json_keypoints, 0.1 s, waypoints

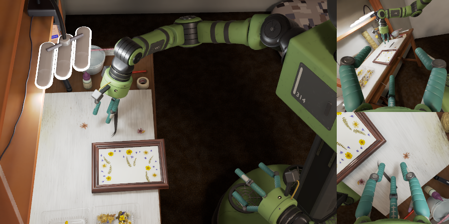R 556 -392 78, 41 2 -91, 75 -57 33, 41. L 397 52 186, 8 -99 -7, -100 -8 1, 102. Camera 984 539 1346, -36 -51 -78, -83 55 2
{"right": {"points": [506.9, -393.8, 188.0, 532.6, -374.3, 68.4, 578.9, -409.4, 88.4]}, "left": {"points": [387.7, 171.6, 194.9, 336.4, 47.4, 186.8, 458.0, 57.2, 186.0]}}

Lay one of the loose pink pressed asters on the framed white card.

{"right": {"points": [566.6, -413.7, 174.5, 573.4, -404.4, 51.1, 621.6, -440.4, 66.7]}, "left": {"points": [387.5, 172.0, 195.0, 336.0, 47.9, 187.0, 457.7, 57.4, 186.2]}}
